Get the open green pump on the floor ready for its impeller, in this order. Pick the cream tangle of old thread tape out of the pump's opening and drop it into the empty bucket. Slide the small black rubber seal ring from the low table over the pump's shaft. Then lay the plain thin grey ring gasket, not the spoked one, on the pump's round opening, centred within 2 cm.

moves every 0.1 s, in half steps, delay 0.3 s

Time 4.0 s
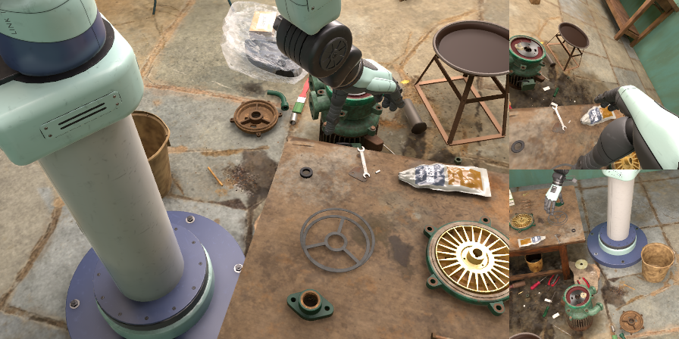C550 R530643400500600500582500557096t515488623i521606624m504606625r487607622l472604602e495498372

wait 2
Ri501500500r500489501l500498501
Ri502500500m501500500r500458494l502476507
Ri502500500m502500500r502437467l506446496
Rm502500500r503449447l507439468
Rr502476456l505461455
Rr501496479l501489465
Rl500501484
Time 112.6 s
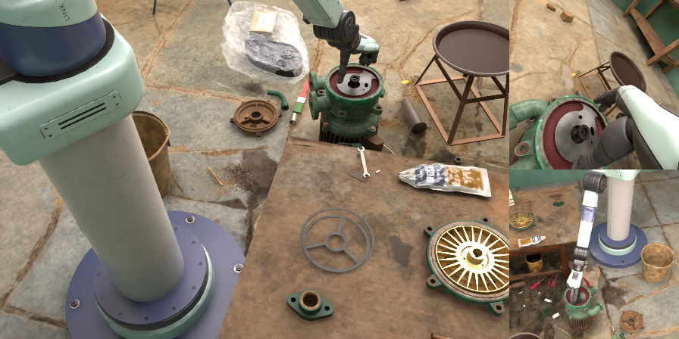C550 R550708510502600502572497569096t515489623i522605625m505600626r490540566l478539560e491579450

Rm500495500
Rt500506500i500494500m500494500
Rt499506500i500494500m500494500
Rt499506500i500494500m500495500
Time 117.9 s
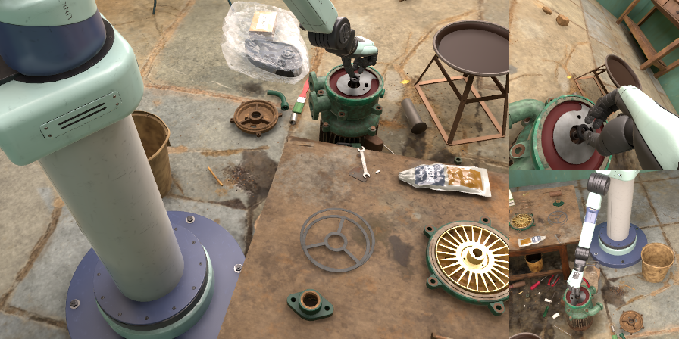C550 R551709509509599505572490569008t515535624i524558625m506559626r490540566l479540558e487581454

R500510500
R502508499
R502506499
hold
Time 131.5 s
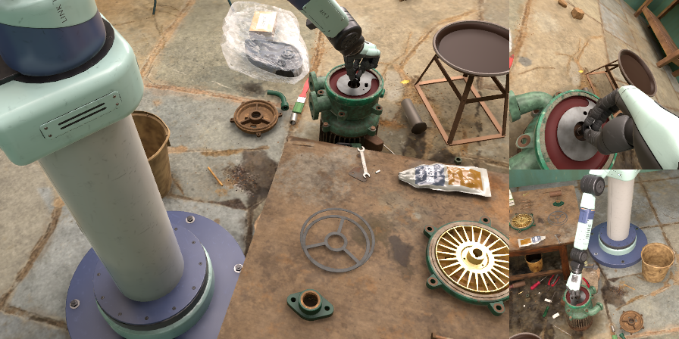C550 R551712509499600498567502574002t515538624i523556625m506555625r490540566l478539559e491588444

Rt500503499i500499500m500499500
R502498499t501508498i499497499m500497499r500500497l501501498
R503496501t501510497i499495498m500496498
R504496499t499497501i500501500m500501500r500500501l500500501
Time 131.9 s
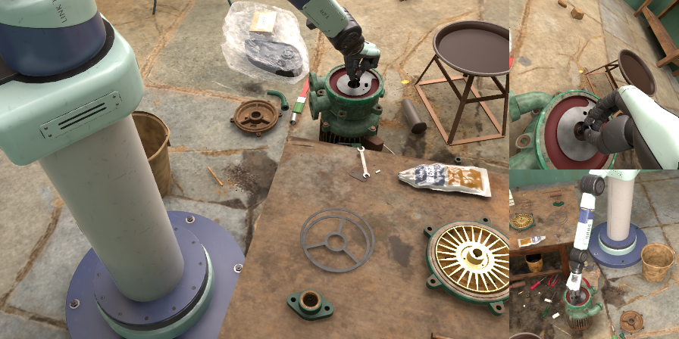C550 R551712509499600498567502574002t515538624i524556625m506555625r490540566l478539559e491587444

R504498499t499495502m500502501r500500502l500500501
R505500497
hold
R503502498l500500501
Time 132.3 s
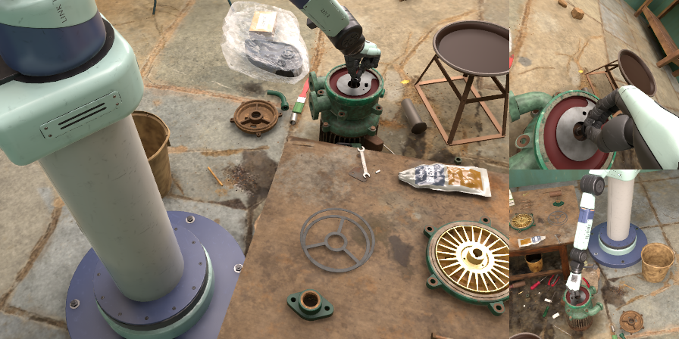C550 R551712509499600498567502574000t516543623i523554624m506553624r490540564l479540558e492587444

R499506498
hold
R496504501
hold
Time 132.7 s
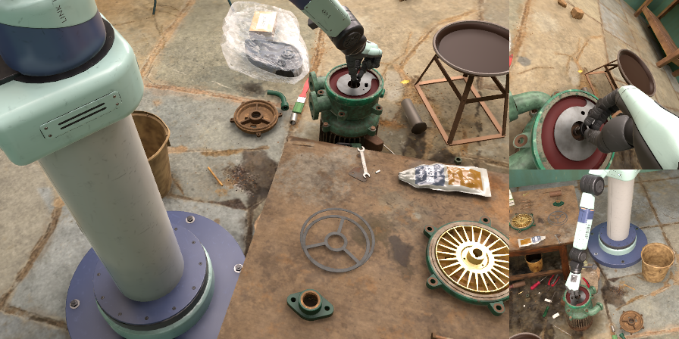C550 R552712509499600498567502574002t515538625i524556625m506555625r490540566l479540559e492588443

R494502502i500500501
R494502502
R492504503
Rm500501500
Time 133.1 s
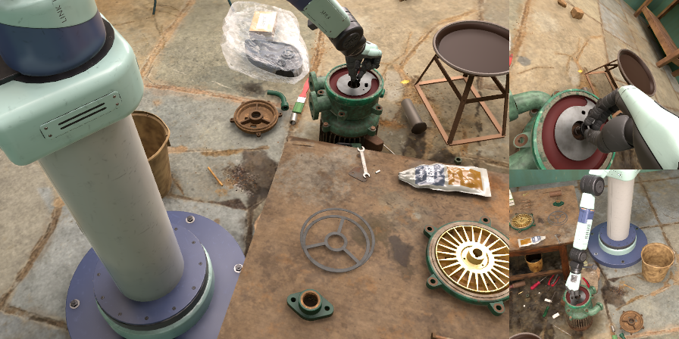C550 R552712509499600498567502574002t515538625i524556625m506555625r490540566l478539560e491588443

hold
hold
hold
R496504501i501501500m500501501
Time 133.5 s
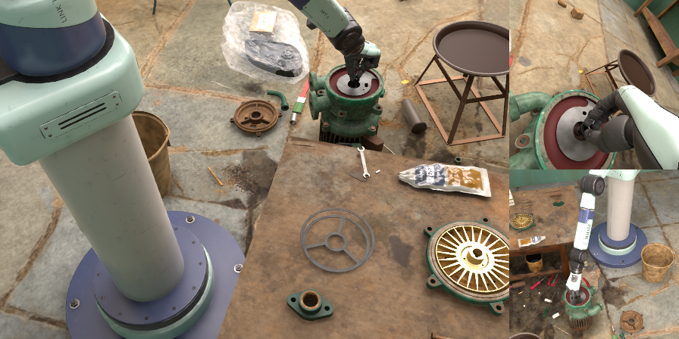C550 R551712509499600498567502574001t515538625i523555626m506555625r490540566l478539560e491587444

hold
R494504502
hold
hold
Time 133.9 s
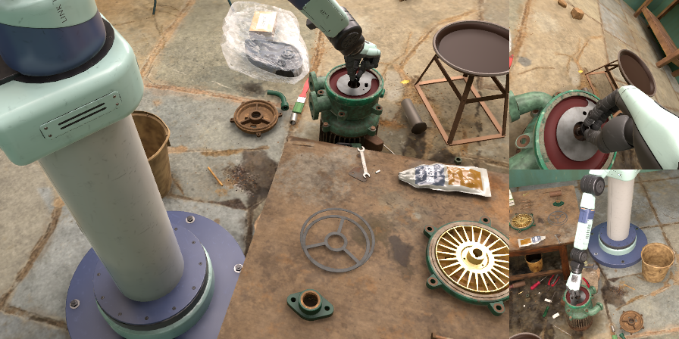C550 R551712509499600498567502574002t515538625i523555626m506556625r490540566l478539560e491587444

hold
hold
Ri500502500
hold
Rm500500501
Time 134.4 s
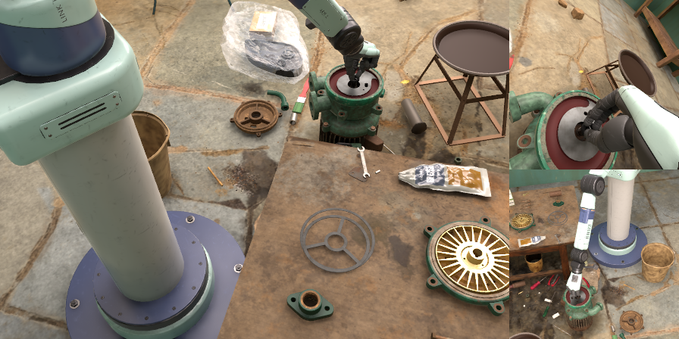C550 R551712509499600498567502574002t515538625i524554625m506556625r490540566l478539560e491587444

hold
Rm501500500
Ri501502501
hold
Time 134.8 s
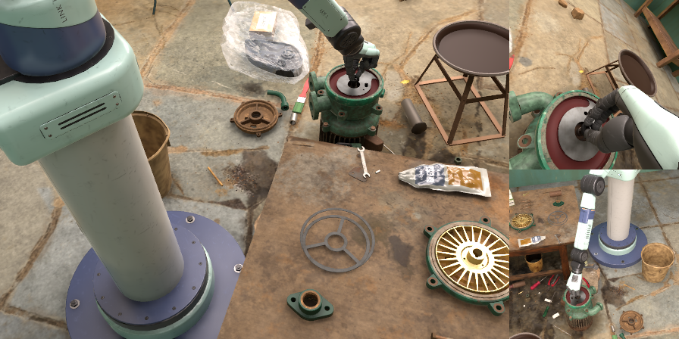C550 R550712509499600498567502574002t515538625i524555625m506556625r490540566l478539560e491587444

R500500500
R500498500i500502501
hold
R503498501m499501501
